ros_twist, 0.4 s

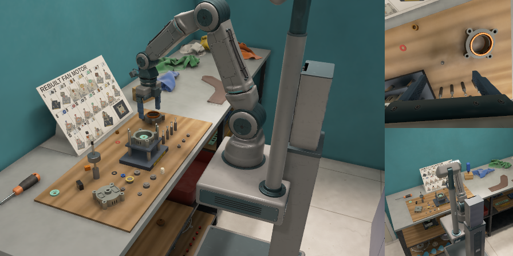R 487 -75 115, -1 1 -100, -21 -98 -1, 97. Base. Camera -165 1176 827, 30 -82 -49, -93 -36 2

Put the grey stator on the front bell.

twist: {linear: {x: 0.066, y: -0.191, z: -0.068}, angular: {x: -0.02, y: 0.01, z: -0.21}}
gripper: {position: 0.097}
cmd_vel: {linear: {x: 0.000, y: 0.000}, angular: {z: 0.000}}
